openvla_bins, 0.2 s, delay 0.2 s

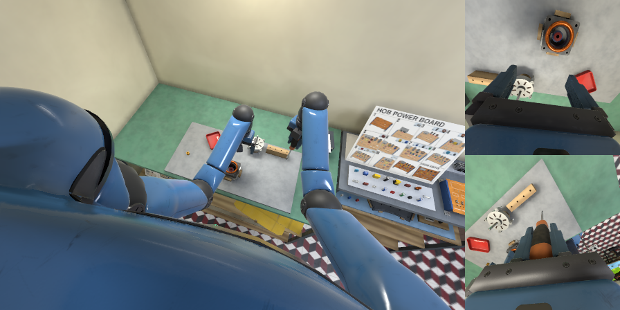R 261 -51 801, 0 50 87, 71 61 -35, 30. L 41 -34 883, 1 49 87, -95 -28 17, 94. Base. Head 25 60. Camera 912, 0 -50 -87

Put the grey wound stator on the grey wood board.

128 128 128 128 128 128 66 116 143 131 128 128 128 254 128 128 128 128 128
